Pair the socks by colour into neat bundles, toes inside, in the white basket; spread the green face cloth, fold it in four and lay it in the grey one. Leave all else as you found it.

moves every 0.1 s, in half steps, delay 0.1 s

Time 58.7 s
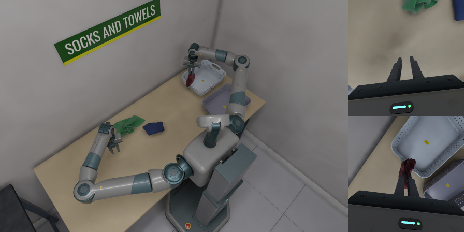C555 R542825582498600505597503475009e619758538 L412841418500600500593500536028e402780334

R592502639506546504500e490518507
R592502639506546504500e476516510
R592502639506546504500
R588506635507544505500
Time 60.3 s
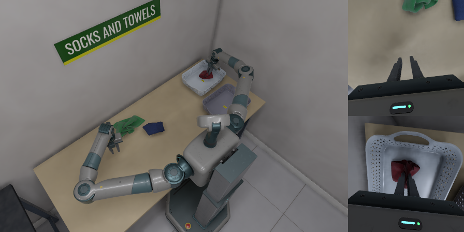C555 R584864621483597518567525430009e638781535 L412841418500600500593500536028e402780334

R518520473
R516488479
R516458479
R513424482496500496500
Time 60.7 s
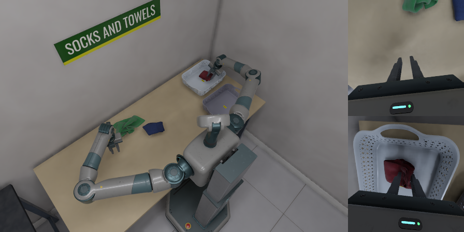C555 R587867618479595522566530431032e645783532 L412841418500600500593500536028e402780334

R508396489487500488500
R498380501479500479500
R487374511470500472500
R480384514470500471500e347436556
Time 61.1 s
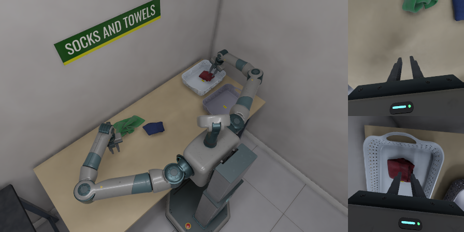C555 R589852617485598515568522430032e640777534 L412841418500600500593500536028e402780334

R479402513472500471500
R486428507480500479500
hold
hold
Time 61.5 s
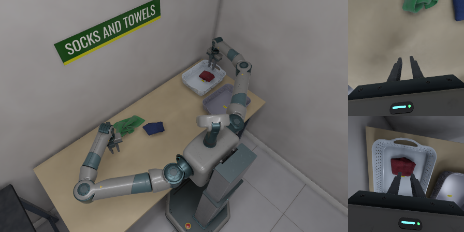C555 R586838619498600501569502428032e621769540 L411841418500600500593500536028e402780334

hold
hold
hold
hold
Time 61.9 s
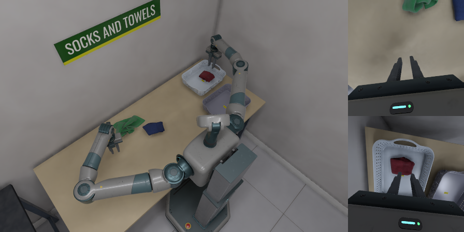C555 R586836619500600500569500428032e620769540 L412841418500600500593500536028e402780334

hold
R498496496
R497496495
hold
hold
